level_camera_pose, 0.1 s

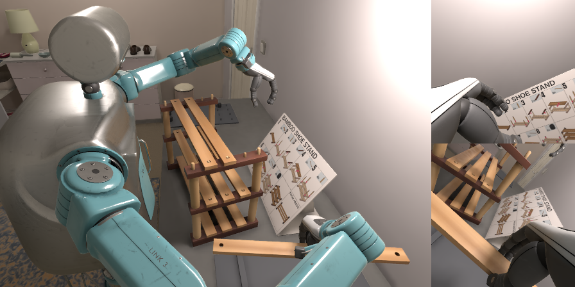R 232 568 375, 0 100 0, 6 0 100, 31, tips 15 24 124, 21 70 125, 4 71 125. L 166 356 799, 7 99 -15, -91 0 -42, 46, tips 15 -16 125, 21 -77 126, 4 -78 125. Base. Camera 767, 0 55 83, 100 0 0
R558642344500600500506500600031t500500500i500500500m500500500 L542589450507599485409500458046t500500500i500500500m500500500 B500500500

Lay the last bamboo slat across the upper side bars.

R558629347500600500511500599017t503527491i499481495m500491497 L541588449
